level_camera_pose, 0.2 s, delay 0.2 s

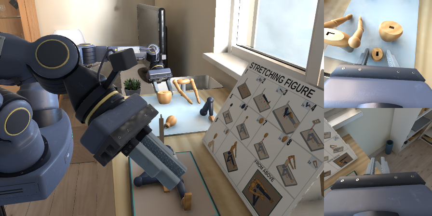R 10 232 332, 72 61 -32, -41 0 -91, 17. L 5 436 1250, 26 72 -65, -93 0 -38, 52. Base. Camera 462, -1 38 93, 100 2 0
R503558333572561468459500409017 L501609562526572435407500462052 B500500500

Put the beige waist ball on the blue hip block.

L501609562526572436407500462026
